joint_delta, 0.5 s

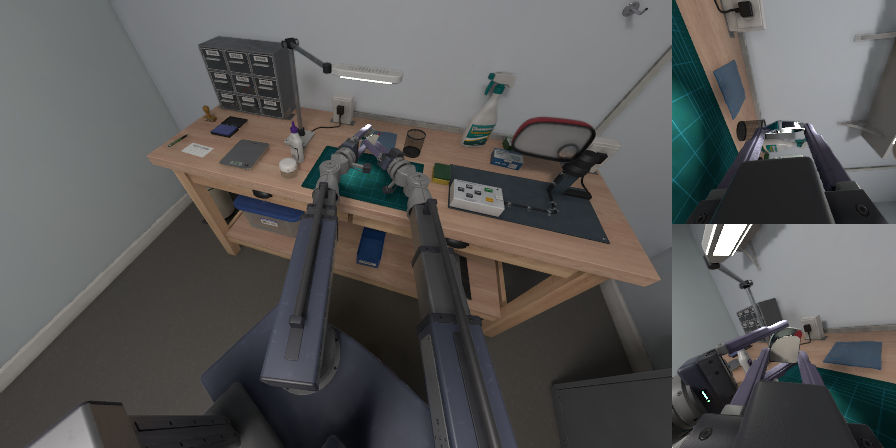R joints -38 125 112 90 -30 -66, 637 448 175, 37 93 0, 85 -34 -40, 41. L joints 36 21 45 91 -27 0, 659 488 177, 99 17 1, -1 1 100, 57. Torso joints 567. Camera 17 53 632, 47 42 -78, 67 -74 0

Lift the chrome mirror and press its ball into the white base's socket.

R499501501500501500490 L499500500500501500490
